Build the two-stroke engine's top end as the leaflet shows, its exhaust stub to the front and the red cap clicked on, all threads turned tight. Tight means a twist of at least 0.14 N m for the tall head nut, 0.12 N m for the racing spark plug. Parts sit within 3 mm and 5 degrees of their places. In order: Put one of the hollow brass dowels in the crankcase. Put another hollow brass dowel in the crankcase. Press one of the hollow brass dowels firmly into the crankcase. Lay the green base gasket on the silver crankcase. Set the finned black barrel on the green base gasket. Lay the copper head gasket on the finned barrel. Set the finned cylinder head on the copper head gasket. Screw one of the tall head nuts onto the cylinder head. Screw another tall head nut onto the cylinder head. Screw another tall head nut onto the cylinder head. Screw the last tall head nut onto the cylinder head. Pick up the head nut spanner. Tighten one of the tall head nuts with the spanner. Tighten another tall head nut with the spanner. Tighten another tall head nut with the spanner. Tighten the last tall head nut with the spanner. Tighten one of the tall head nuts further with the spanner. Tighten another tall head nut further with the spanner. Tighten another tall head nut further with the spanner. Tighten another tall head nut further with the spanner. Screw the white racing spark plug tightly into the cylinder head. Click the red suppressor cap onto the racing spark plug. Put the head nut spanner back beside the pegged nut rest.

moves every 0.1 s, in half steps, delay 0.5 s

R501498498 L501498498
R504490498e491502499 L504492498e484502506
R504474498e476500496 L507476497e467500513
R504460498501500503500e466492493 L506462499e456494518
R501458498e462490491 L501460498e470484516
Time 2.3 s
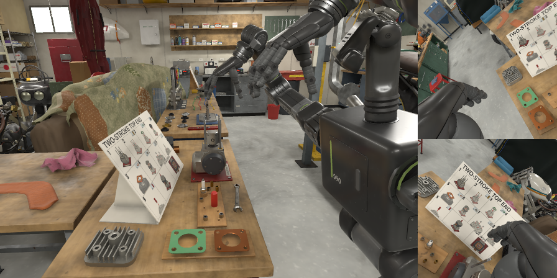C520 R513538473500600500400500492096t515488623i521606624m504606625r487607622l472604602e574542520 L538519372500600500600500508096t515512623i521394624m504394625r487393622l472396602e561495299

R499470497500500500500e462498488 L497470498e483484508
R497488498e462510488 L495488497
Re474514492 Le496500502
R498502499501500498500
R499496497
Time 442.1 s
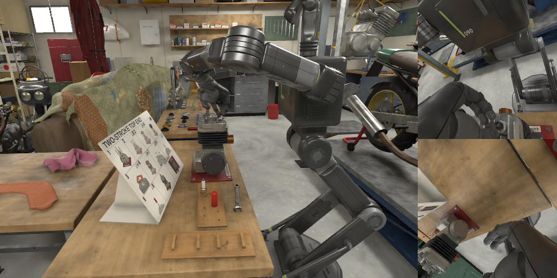C520 R495559582525500403498600500066t515506624i524587625m506588626r490540566l479539559e563523637 L510558490500600500415500448009t516463622i523439625m506439624r490460565l479460559e523500413

L504506498
L504510498
L501512498
L501514498
L501512498
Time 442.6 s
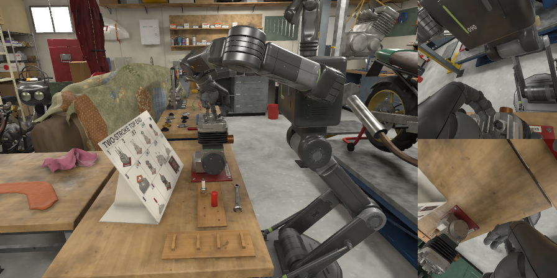C520 R495559582525500403498600500066t515506624i524587625m506588626r490540566l479539559e563523637 L509558490500600500418500443022t515472624i524435626m506435625r490460566l479461560e523500412

L502510497
L502506497
hold
hold
hold
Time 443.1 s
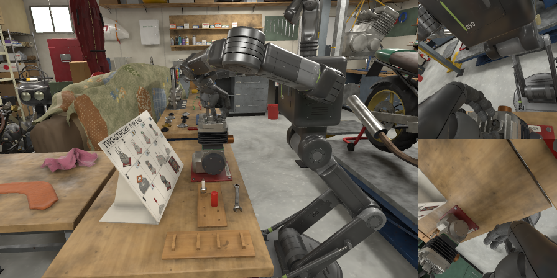C520 R495560582525500403498600500066t515506624i524587625m506588626r490540566l479539559e563523637 L510561490500600500418500443022t515472624i524435626m506435625r490460566l479461560e523501412

hold
hold
L503498499
L502498501
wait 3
L502498497t500497500i500504500m500503500
Lt500495500i500506500m500505500
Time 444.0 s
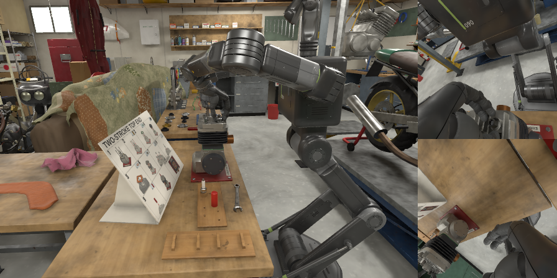C520 R495559582525500403498600500066t515506624i524587625m506588626r490540566l479539559e563523637 L510563490500600500418500443022t515472624i524435626m506435625r490460566l479461560e523502412

Lt500495500i500506500m500506500
L502498497t500495500i500504500m500505500
Lt500496499i499503499m500502499
Lt501485494i498509496m500506496r500500498l500500498
Lt503476489i497514494m499510494r500500497l501500497
Lt503476489i498515494m499510495r500500497
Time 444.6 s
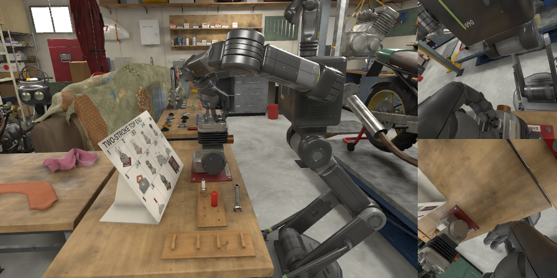C520 R495559582525500403498600500066t515506624i524587625m506588626r490540566l479539559e563523637 L509563490500600500418500443015t515468624i524439626m506438626r490460566l479461560e523502412

Lt504472486i497519492m499508496r500500497l501499497
Lt504472486r500500497
L506498499502500501500t504473487i496521492m500504499r500500497l500500498
Lt504476489i497519493m500501500r500500497l500500498
L506498499500502500500t504480492i497516494m501499501l500500498
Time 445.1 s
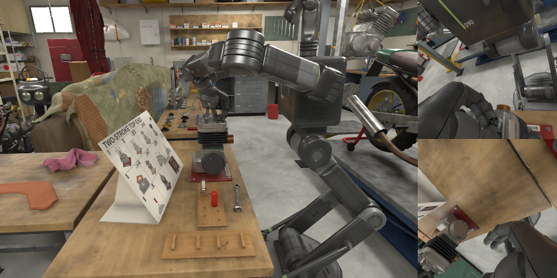C520 R495560582525500403498600500066t515506624i524587625m506588626r490540566l479539559e563523637 L509563490500600500418500443003t515462623i523440625m506449621r490460564l479461557e523502412

L506498499500516500500t503486495i496512496m501497502r500499497l500499498
L504498501500528500500t503491497i497509497m501495503l500499498
L504498501500526500500t503494498i498508497m500494503
L504498498t502496499i498507498m500494503r500499499l500499499
Lt501498500i498505499m500495502r499498499
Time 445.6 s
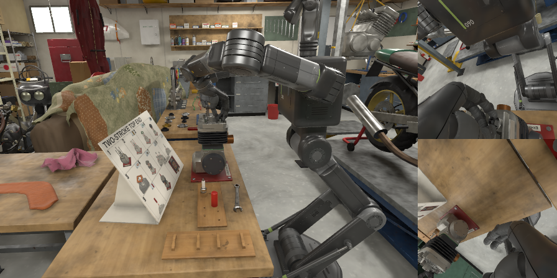C520 R495559582525500403498600500066t515506624i524587625m506588626r490540566l479539559e563523637 L509563490500600501418500442000t514462623i526441626m505453620r490460559l479460554e523502412

Lt501495499i498506498m500498501r499498500
Lt501491498i499507498m500501500
Lm500501499r500499500
Li499508497m500502499
L501500498t502493498i499508497r500500499
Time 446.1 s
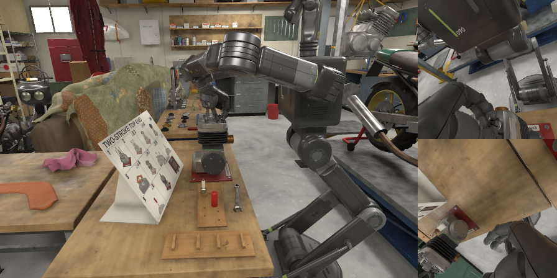C520 R495560582525500403498600500066t515506624i524587625m506588626r490540566l479539559e563523637 L510563490500600501411500454006t515465624i524441626m506446623r490459557l478458551e521503415

Lt501495499i499507498m500499501e501494503
Lr500501500
Lt501495499r500500501l501501501
Lt501496499i499506498r500500502l501501502
Lt501497499i499505498m500499500r500501502
Lt502484494i497512496m500505498r500501503l500501502
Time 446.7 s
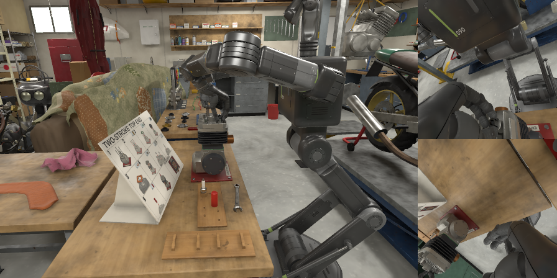C520 R495559582525500403498600500066t515506624i524587625m506588626r490540566l479539559e563523637 L510563490500600500411500454005t515464624i524441626m506447623r490457556l478458551e521503415

Lt505465483i495521491m499514493
Lt508451466i493531484m498521486r500500499
Lt509451463i495534480r500499498l500499498
Lt508459467i497532482m499510493r500499497
Li493534482m500506498
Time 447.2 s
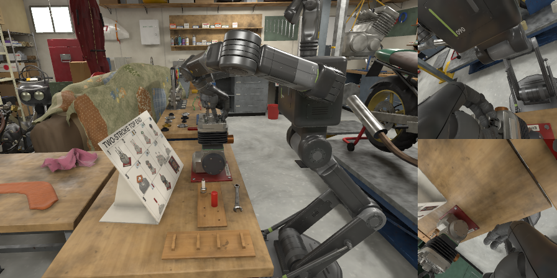C520 R495560582525500403498600500066t515506624i524587625m506588626r490540566l479539559e563523637 L510563490500600501411500454007t515465624i524441626m506445624r490458559l479459553e521502415

Lt509461469m500505498r500499498l500499499
hold
Lt509460468
hold
hold
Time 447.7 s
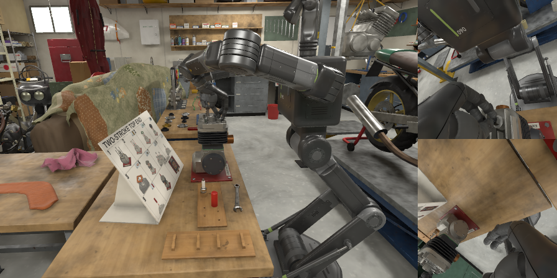C520 R495560582525500403498600500066t515506624i524587625m506588626r490540566l479539559e563523637 L509562490499600501411500454000t515452619i524441626m505463614r490458557l478459552e521501415

Lt508464473i492531484m500502498
Lt504483490i496517492m501490505r500500503l500501501
Lt501510502i498500497m501476509r500504506l500501504
Lt500521505i498493499m501472510r500504507l501502505
Lt500524505i498494499r500502506
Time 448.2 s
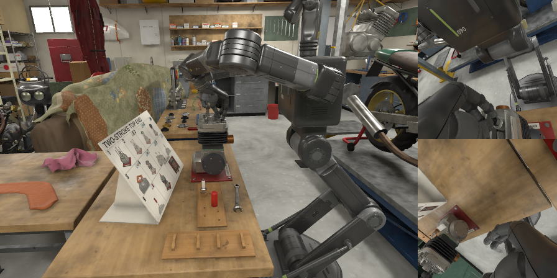C520 R495560582525500403498600500066t515506624i524587625m506588626r490540566l479539559e563523637 L509562490499600501411500454000t515452620i525441627m505463615r490457556l478458551e521501415

L510508492t499527506i498496500r500499503
Lt501524504i500499500r500500502l500500502
Lt500504501r500500502
Lt500495500l500500502
Lt500492499
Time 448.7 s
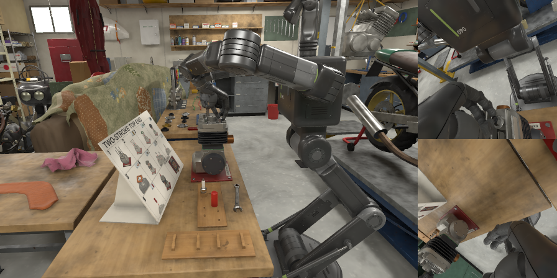C520 R495560582525500403498600500066t515506624i524587625m506588626r490540566l479539559e563523637 L509562491500600501411500454000t515456620i524436625m506445622r490461563l478460556e521502415

Ll501501501
hold
hold
hold
hold
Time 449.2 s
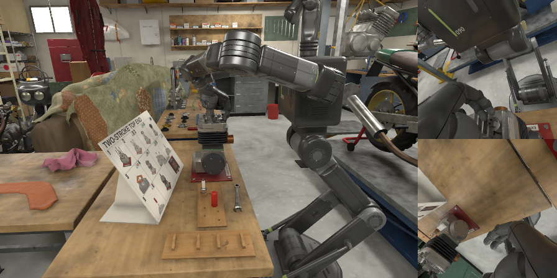C520 R495559582525500403498600500066t515506624i524587625m506588626r490540566l479539559e563523637 L510563490500600500411500454028t515476625i524434625m506434625r490460566l478460559e521502415

hold
L499498497502464497500i500501500
L498500496507426493500t500492498i499505499m500504499r500499498l500500499e530520435
L497500491511400491500t500499500i500501500m500501500r500499500l500500501
L500500490511404491500t500495499i499503499m500502499r500500499l500499500
L502498494509434494500t501486496i499507498m500506498r500500497l500499498
L502498497504470498500t503476491i498513496m500512495
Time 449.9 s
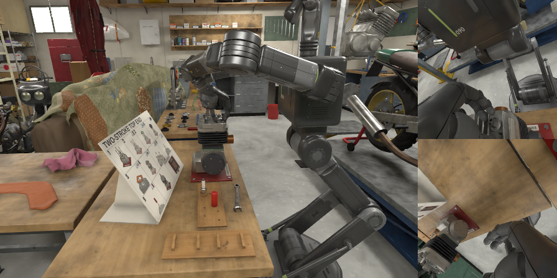C520 R495559582525500403498600500066t515506624i524587625m506588626r490540566l479539559e563523637 L510563490500600500412500453024t515473624i524434625m506434625r490460566l479461559e521502415

L500498500t503475489i498514495m500512495r500500497l501500497
Lt503476490i498515495m499509497r500500497
Li498516494l500500498
Li498518494m500503500r500500497l500500498
Lt507480491i497519493m500505498l500500498
